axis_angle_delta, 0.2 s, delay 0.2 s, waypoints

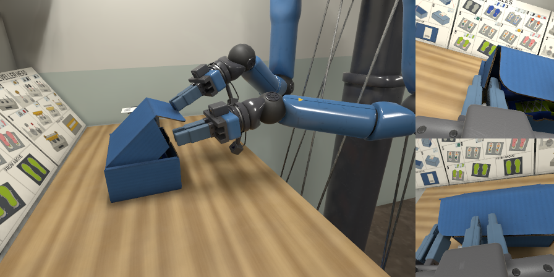R 495 9 188, 87 23 -44, 22 -97 -8, 13. L 509 116 140, 98 6 -17, 7 -100 6, 13. Base. Camera 576 614 322, -23 -91 -35, -96 26 -3

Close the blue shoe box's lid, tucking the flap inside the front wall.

right position: 0.1 -0.1 0.0; rotation: -0.17 0.88 -0.44 0.2; gripper: 1.3
left position: 2.0 3.6 1.0; rotation: -0.56 0.68 -0.48 9.7
base: 0.0 0.0 0.0
